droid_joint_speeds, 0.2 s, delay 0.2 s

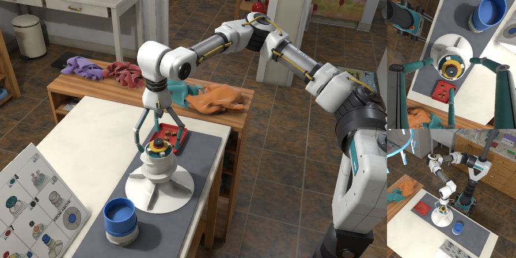R joints 112 33 -98 98 107 -91 72, 599 -107 218, 0 0 -100, 99 -14 0, 108, tips 0 -60 199, 52 30 199, -52 30 199. Torso joints 348. Base. Camera 322 717 979, 15 -76 -63, -97 -23 4

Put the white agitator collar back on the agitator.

[0.13, -0.24, 0.00, -0.24, 0.14, -0.06, 0.00, 0.38, 0.000, 0.000, 0.000, 0.000, 0.000, 0.000, 0.000, 0.000, 0.000, -0.003, 0.000, 0.000, 0.00]
